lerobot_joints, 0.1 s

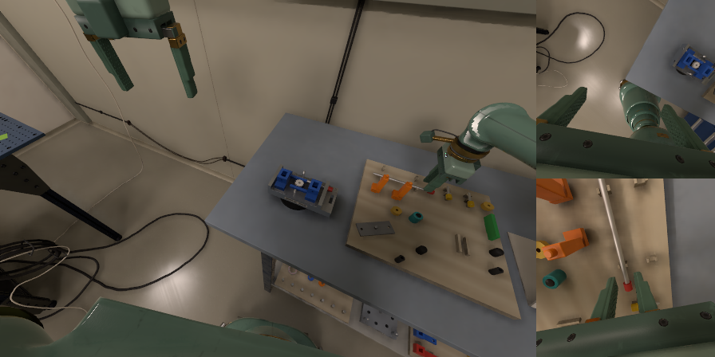R joints 84 47 -81 65 112 -100 -26, 588 -386 59, 0 0 -100, 97 -26 0, 25. L joints 145 50 -112 104 162 -120 92, 444 259 358, 0 0 -100, 0 -100 0, 110. Torso joints 285. Base. Camera 162 14 514, 61 12 -78, 19 -98 0
{"right_j1.pos": 83.9, "right_j2.pos": 46.6, "right_j3.pos": -80.9, "right_j4.pos": 65.4, "right_j5.pos": 112.2, "right_j6.pos": -100.4, "right_j7.pos": -25.8, "right_grip.pos": 23, "left_j1.pos": 144.8, "left_j2.pos": 49.7, "left_j3.pos": -111.5, "left_j4.pos": 103.9, "left_j5.pos": 161.5, "left_j6.pos": -120.2, "left_j7.pos": 91.6, "left_grip.pos": 100, "t1.pos": 285.4, "forward.pos": 0.0, "left.pos": 0.0, "turn_left.pos": 0.0}

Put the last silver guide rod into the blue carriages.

{"right_j1.pos": 81.9, "right_j2.pos": 45.8, "right_j3.pos": -80.7, "right_j4.pos": 64.0, "right_j5.pos": 110.3, "right_j6.pos": -97.9, "right_j7.pos": -27.5, "right_grip.pos": 23, "left_j1.pos": 144.8, "left_j2.pos": 49.7, "left_j3.pos": -111.5, "left_j4.pos": 103.9, "left_j5.pos": 161.5, "left_j6.pos": -120.2, "left_j7.pos": 91.6, "left_grip.pos": 100, "t1.pos": 285.4, "forward.pos": 0.0, "left.pos": 0.0, "turn_left.pos": 0.0}
